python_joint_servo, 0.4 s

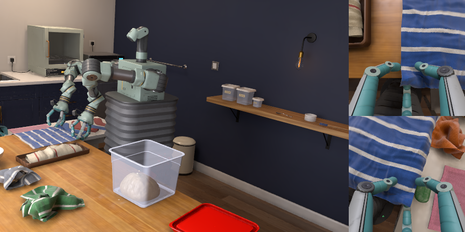R joints 84 66 -112 128 -149 58 -25, 448 -261 920, 43 23 -87, 2 -97 -24, 47, tips 0 -32 145, 25 15 145, -29 17 145. L joints 103 -7 -131 122 -147 84 65, 404 -11 919, 47 7 -88, 57 -78 24, 37, tips 0 28 145, 20 -12 144, -24 -14 145. Torso joints 435. Base. Camera 1128 1793 1579, -59 -77 -25, -80 59 9
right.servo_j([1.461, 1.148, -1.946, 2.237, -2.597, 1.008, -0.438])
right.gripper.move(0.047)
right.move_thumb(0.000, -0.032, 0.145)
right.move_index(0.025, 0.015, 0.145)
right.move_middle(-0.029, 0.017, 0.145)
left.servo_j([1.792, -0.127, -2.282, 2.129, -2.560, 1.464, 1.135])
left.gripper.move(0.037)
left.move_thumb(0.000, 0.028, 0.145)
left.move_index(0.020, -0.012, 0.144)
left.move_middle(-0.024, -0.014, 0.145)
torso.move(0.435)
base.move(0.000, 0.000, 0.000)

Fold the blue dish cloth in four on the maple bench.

right.servo_j([1.482, 1.132, -1.947, 2.249, -2.592, 1.092, -0.398])
right.gripper.move(0.035)
right.move_thumb(0.000, -0.028, 0.145)
right.move_index(0.020, 0.012, 0.145)
right.move_middle(-0.023, 0.013, 0.144)
left.servo_j([1.793, -0.106, -2.261, 2.123, -2.514, 1.437, 1.101])
left.gripper.move(0.027)
left.move_thumb(0.000, 0.024, 0.145)
left.move_index(0.017, -0.010, 0.144)
left.move_middle(-0.019, -0.010, 0.144)
